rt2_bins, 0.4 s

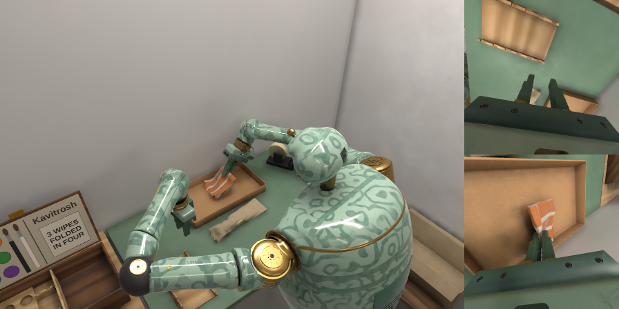R 625 -38 69, 6 62 -78, 7 78 63, 5. L 453 282 141, 1 -1 -100, 100 1 1, 31. Base. Camera -262 641 1087, 60 -49 -64, -65 -76 -4

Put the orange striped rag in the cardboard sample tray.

0 127 111 117 121 129 128 240 128 128 128 128 128 128 184 128 128 128
